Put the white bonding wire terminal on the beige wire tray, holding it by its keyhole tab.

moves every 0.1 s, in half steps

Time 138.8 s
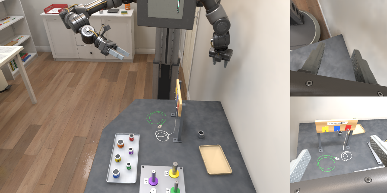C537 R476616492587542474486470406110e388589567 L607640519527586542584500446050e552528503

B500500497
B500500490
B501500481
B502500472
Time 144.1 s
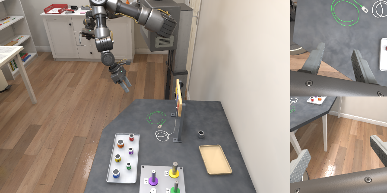C537 R396649610513542410409470473110e428621721 L476673502550586493486500401050e438561545

R502516501e499522502 L503516499e505516503
L503504499
hold
hold
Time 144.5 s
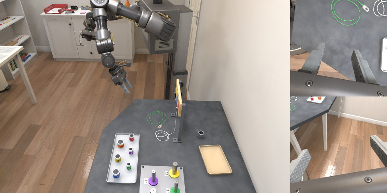C537 R397650610513542410409470473110e428624722 L477675502550587493486500401050e439562545

hold
hold
L512500491499500497500
R500500500 L528496477499498493497
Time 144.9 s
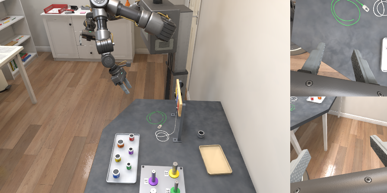C537 R397651610513542410409470473110e428624722 L477675502550586493486500401050e438563545

L548494458499498488500
L563492443500498484500
L575492432499498481500
L579490429497496480496
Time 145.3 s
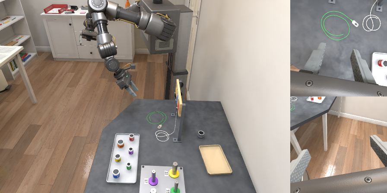C537 R397651610513542410409470473110e428624722 L487674493557582494488501401047e437567536

L582488428497496480500e487550448
L580488427497496480500e489558449
L580488427498498478500e495556443
L580490427496498478496e501550435
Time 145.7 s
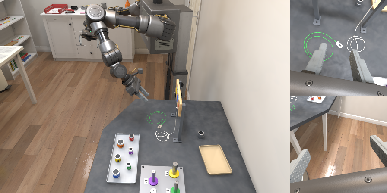C537 R397651610513542410409470473110e428624722 L506671477570571494491501400043e435578524

L582488428496498478500
L579488429497496480500
L575488432497496480500
L569490439498498483497
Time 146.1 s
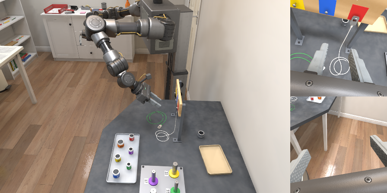C537 R397651610513542410409470473110e428624722 L520669464579562495493500400039e437588509

L551492455498500487500
L535494469498500492500
L517496484498500495500
hold
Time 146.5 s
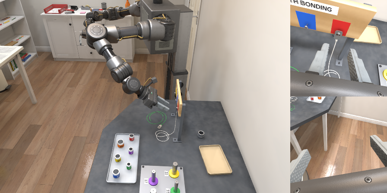C537 R397651610513542410409470473110e428624722 L530668455583555495494500400036e439594503

hold
hold
hold
L511508501500498500497
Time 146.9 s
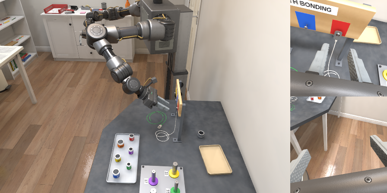C537 R397651610513542410409470473110e428624722 L530668455584554495494500400036e439594503

L524516502500498500495
L535524503500496500500
L539526503500496500495
L536524501
